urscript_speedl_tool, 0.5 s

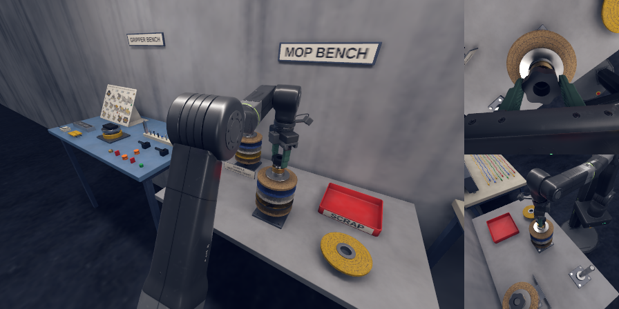R 172 367 602, 0 100 0, 34 0 -94, 54. Camera 633, 0 50 87, 100 0 0

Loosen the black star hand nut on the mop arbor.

speedl(in_tool([0.000, 0.000, -0.001, 0.00, 0.00, -0.98]), a=5)
rq_move(94)
